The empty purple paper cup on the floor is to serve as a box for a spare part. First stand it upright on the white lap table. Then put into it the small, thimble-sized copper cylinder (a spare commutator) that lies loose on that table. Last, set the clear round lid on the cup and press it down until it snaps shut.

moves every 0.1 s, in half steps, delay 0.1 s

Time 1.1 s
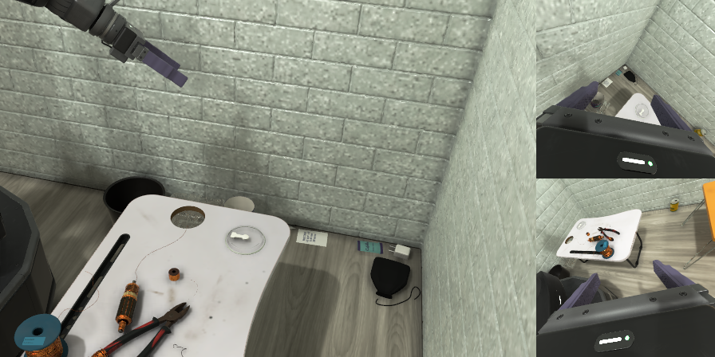C537 R356655337573563527522516404110e264558368 L458627506577563509528480406110e345552450

hold
L507500510503504501500
L521502526506510504500
L533510540510516507500
L542520553514520507500
L544540557513522505500
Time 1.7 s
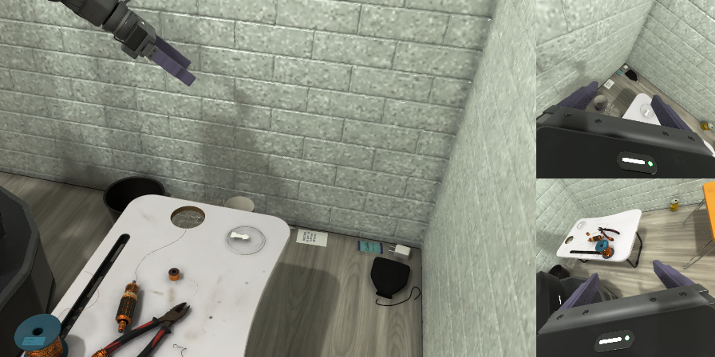C537 R356655337573563527522517404110e264558367 L465629514575566505518488402110e355551459

L543562555513520505500
L537578547512516503500
L530590537512514501500
L521596528509510500500
L513600518506506499500
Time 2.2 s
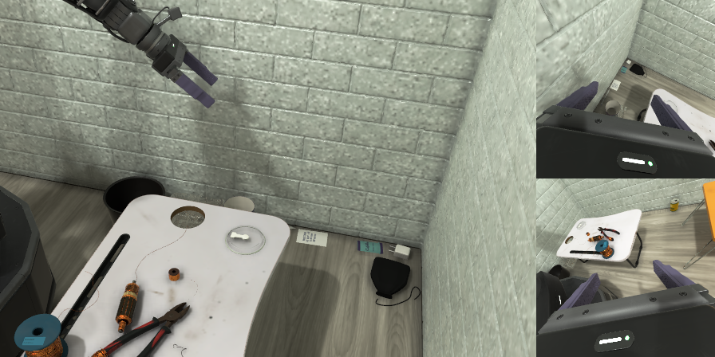C537 R356655337573563527522516404110e264558367 L474651526573569500502498400110e381556472

L506602513504502500500
L504604509503500501500
L501604506502500499500
L499604503e571558525
L498604501
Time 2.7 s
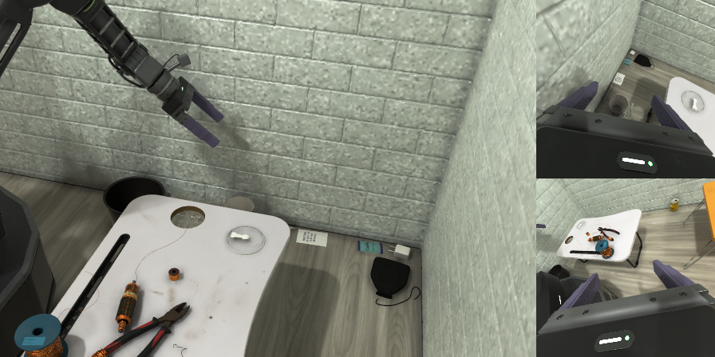C537 R356655337573563527522516404110e264558368 L476681528573569500500500400110e404570477

L498602501
L499600498
L498602501
L498602501
L497598499
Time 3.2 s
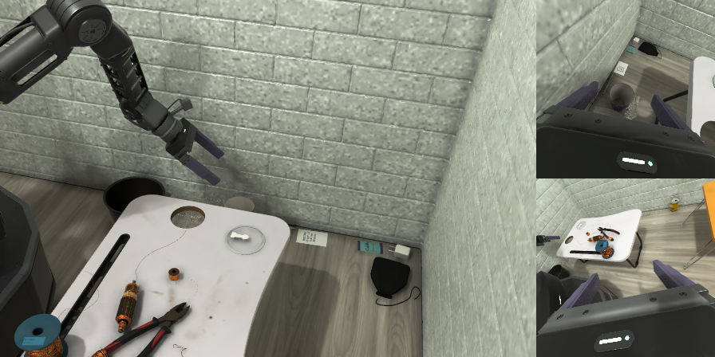C537 R356655337573563527522516404110e264558368 L476710528573569500500500400110e420591484

L499588498
L500576500
L498560501
L499542498
L500522500
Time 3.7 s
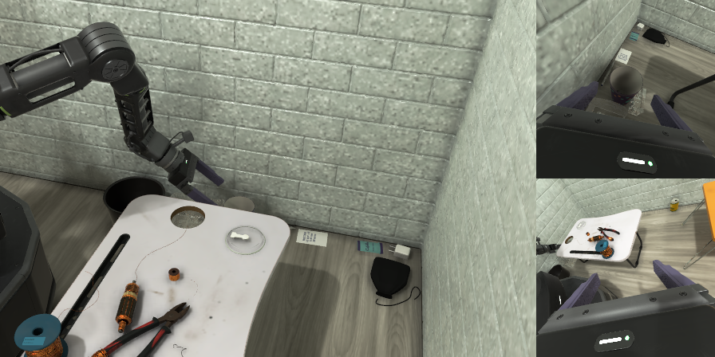C537 R356655337573563527522516404110e264558368 L476730528573569500500500400110e425609488

L498506501
hold
L500498500
hold
L511506499
L524520500
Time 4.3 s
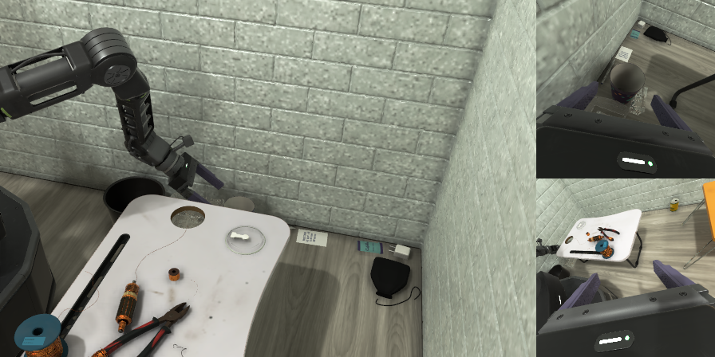C537 R356655337573563527522516404110e264558368 L476731528573569500500500400110e426610488

L540536501
L553548500
L555550501
L551546501500500500465
L542536501
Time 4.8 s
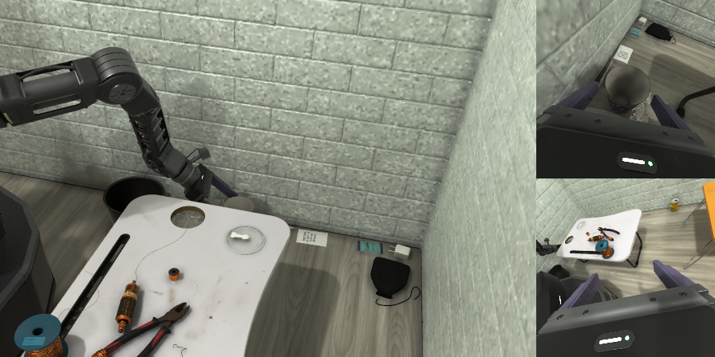C537 R356655337573563527522516404110e264558368 L489743528573569500500500400110e428624488

L531526501
L518514501
L506504499
hold
hold
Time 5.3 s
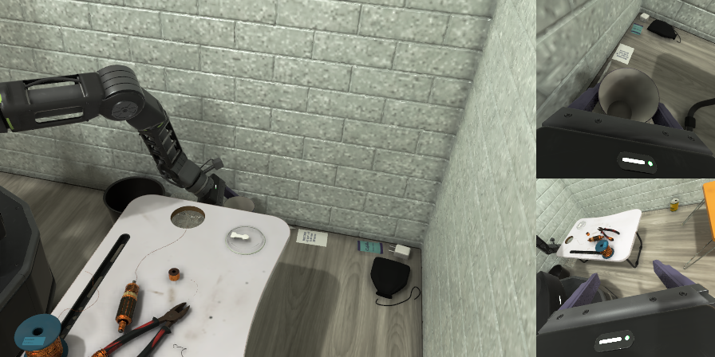C537 R356655337573563527522516404110e264558368 L494748528573569500500500400083e428629488

hold
hold
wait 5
L500496500
hold
hold
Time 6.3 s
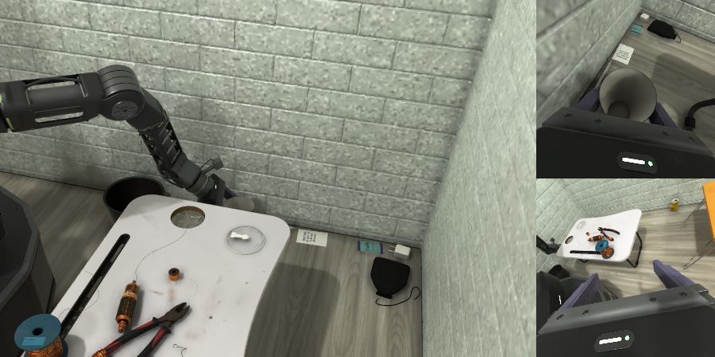C537 R356655337573563527522516404110e264558368 L495748528573569500500500400078e428629488

L500494500
L499478498
L499460494500502500500
L499442492500504500500
L499426489500504500500
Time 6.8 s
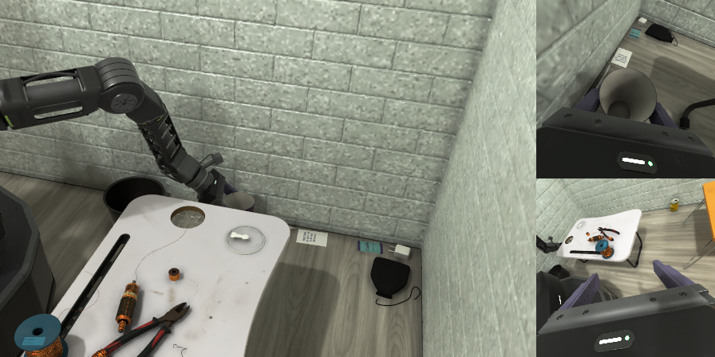C537 R356655337573563527522516404110e264558368 L494740527573569499499500400078e428621487

L499410487498504501500e497422479
L500400485498506501500e490414478
L500394480500508500500
L498394477500508500500
L498396472500510500500
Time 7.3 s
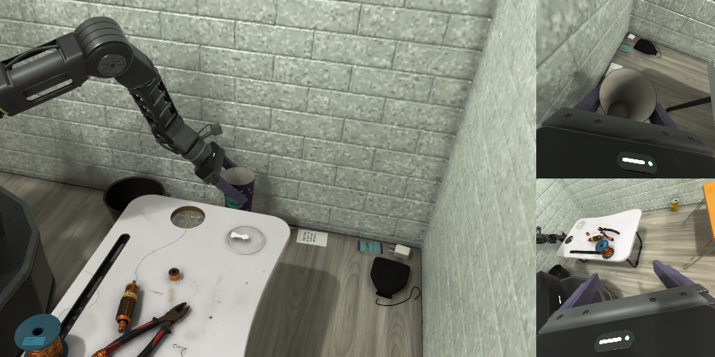C537 R356655337573563527522516404110e264558367 L494713522573568495493500400078e424597481

L496398467498512501500
L496400458498512501500
L495404452500514500500
L495410441500518500500
L495418427498520501500
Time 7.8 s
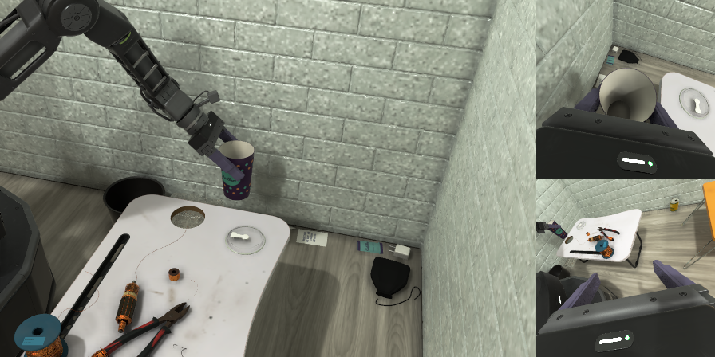C537 R356655337573563527522516404110e264558367 L493687509572568486481500402078e411575475

L492432416498522501500
L492446405500524500500
L490466397500526500500
L490482390500528500500
L490492390500528500500
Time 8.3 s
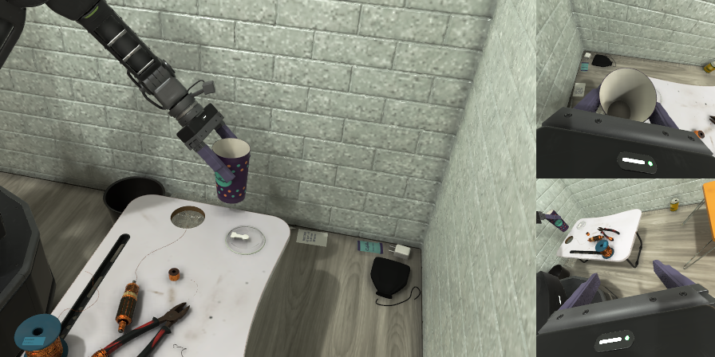C537 R356655337573563527522516404110e264558367 L490675483567569471460500409078e399564471

L489496389498528501500
L489498389498526501500
L488498391500526500500
L488498391500528500500
L487498389500526500500
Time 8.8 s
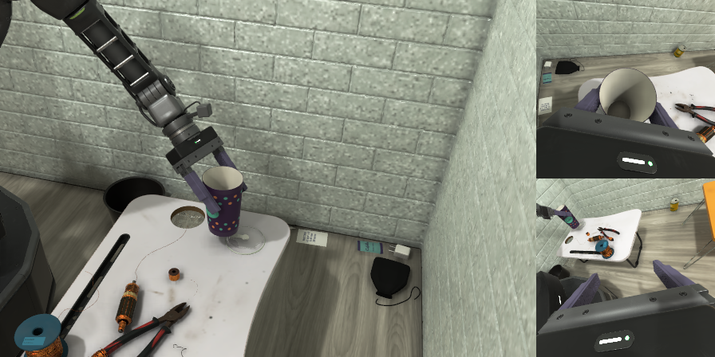C537 R356655337573563527522516404110e264558367 L487674452557569455437500422078e397562468

L488502391500524500500
L488502398500524500500
L490506410498520501500
L491510427498514501500
L493512446
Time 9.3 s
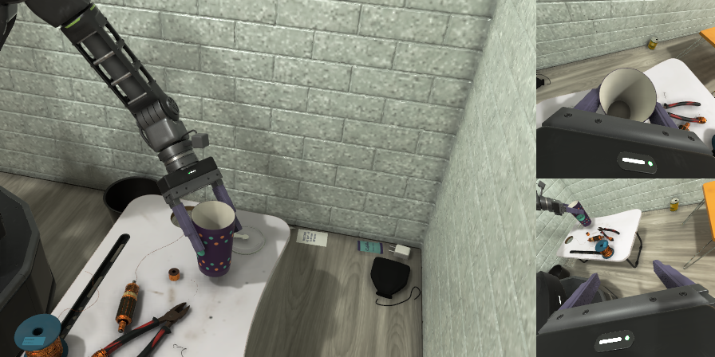C537 R356655337573563527522516404110e264558367 L484676426546569444423499436078e400563464

L497510464499502498500
R498498501 L497506484
hold
hold
L500498500
L500500500
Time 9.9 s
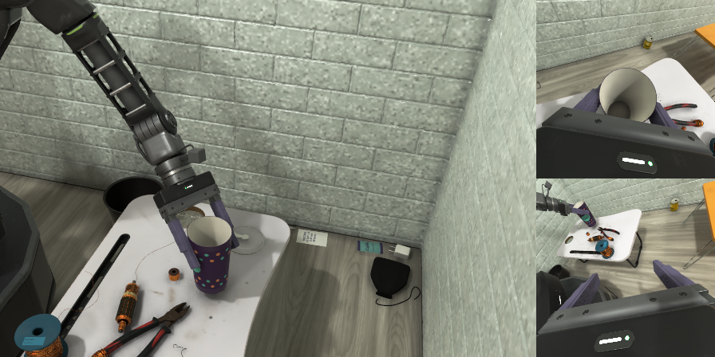C537 R356655337573563527522517404110e264558368 L484678421546568444423500436078e401564463

L498510501
L498522501
L498522501
L498516501500500500526
L498508501
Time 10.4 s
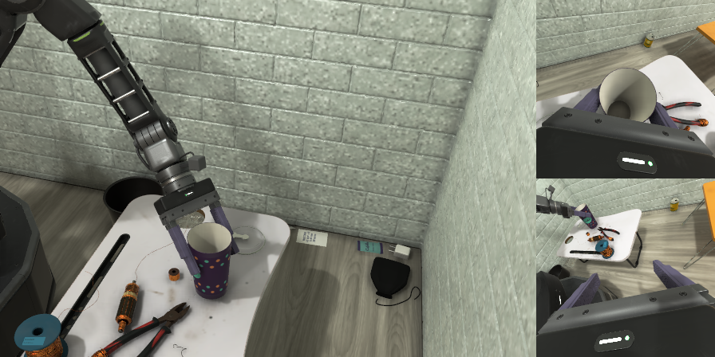C537 R356655337573563527522517404110e264558368 L483683421546569444423500436078e405566462

hold
hold
hold
hold
hold
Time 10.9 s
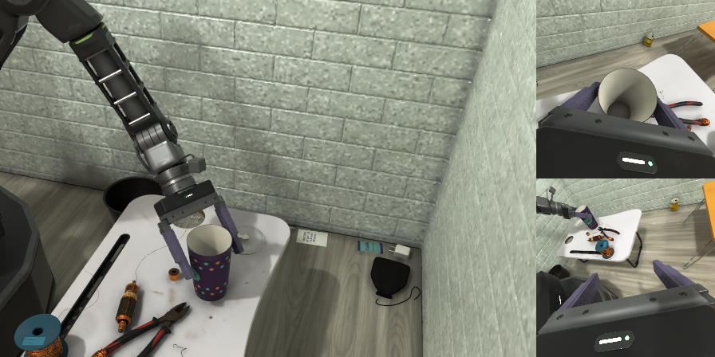C537 R356655337573563527522517404110e264558368 L483683421546569444423500436104e405566462

hold
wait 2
L485498516
L468498536
L454498554500502500500
L442504561500506500460
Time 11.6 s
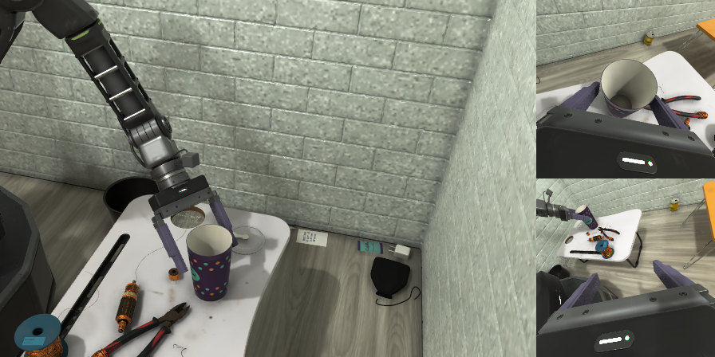C537 R356655337573563527522517404110e264558368 L477683428546569444422500437104e402565465

L431514556501514502460
L423524544501524502460
L436526523503528501500
L453526504503526501460
L469522494501520502460
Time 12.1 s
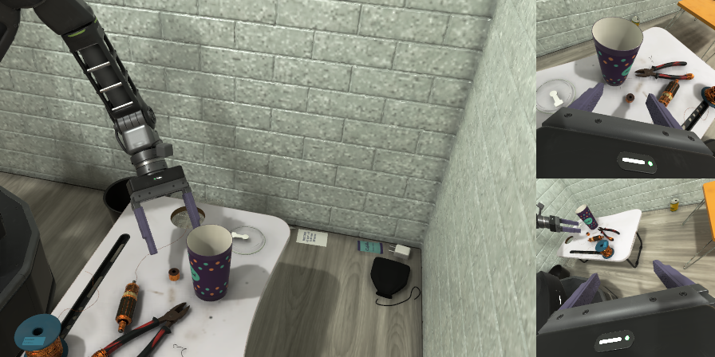C537 R356655337573563527522517404110e264558368 L460689437534570437411501453079e403566468

L480514496501514502500
L490506498501508502500
hold
hold
hold
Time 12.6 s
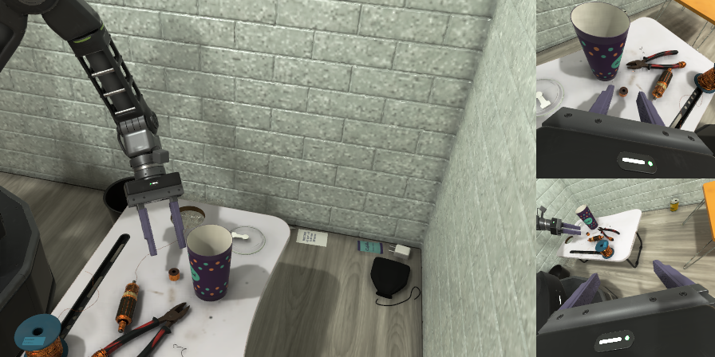C537 R356655337573563527522516404110e264558368 L458691437529570435409500460048e405567467

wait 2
L507514490
L513528481
L513536476
L512534477500500500464
L509528481
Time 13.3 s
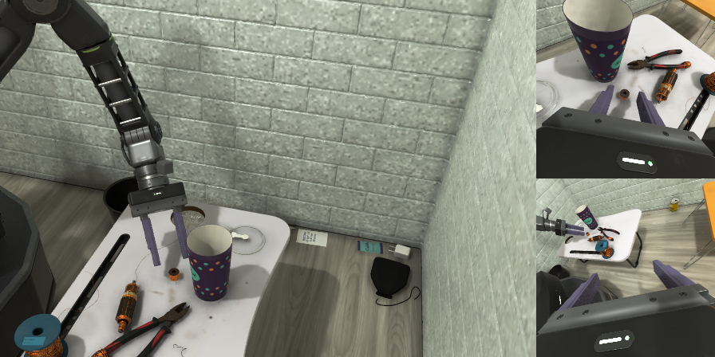C537 R356655337573563527522516404110e264558368 L460698432528570435408499460048e412573465

L505520487
L501510493
hold
hold
hold
